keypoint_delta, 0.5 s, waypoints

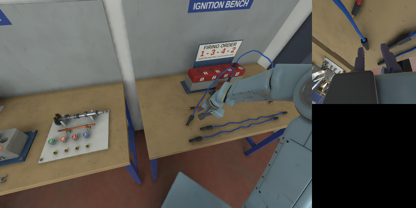R 239 530 406, -27 92 28, 83 37 -43, 36. Base. Camera 630, 0 76 65, 100 0 0

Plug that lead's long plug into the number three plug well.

R463524498485500480486501482 B500500500
